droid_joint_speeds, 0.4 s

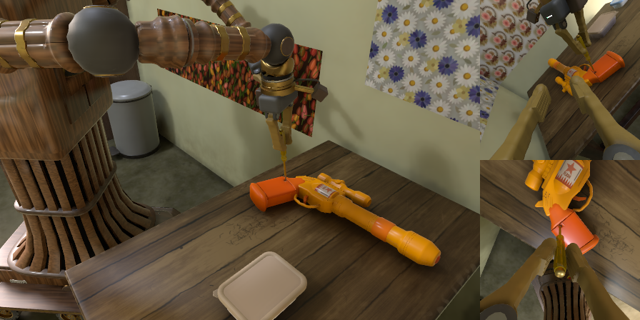R joints 97 16 73 60 99 74 72, 619 -123 147, 13 1 -99, -48 -87 -7, 12. L joints 106 26 38 77 59 -39 20, 616 58 204, 35 -90 -24, -88 -23 -41, 28. Torso joints 116. Camera 570 -762 521, -6 83 -55, 100 6 -1

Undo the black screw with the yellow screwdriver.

[-0.03, 0.00, 0.06, -0.02, -0.03, 0.05, -1.93, 1.00, 0.00, 0.00, 0.00, 0.00, 0.00, 0.00, 0.00, 0.72, 0.000]
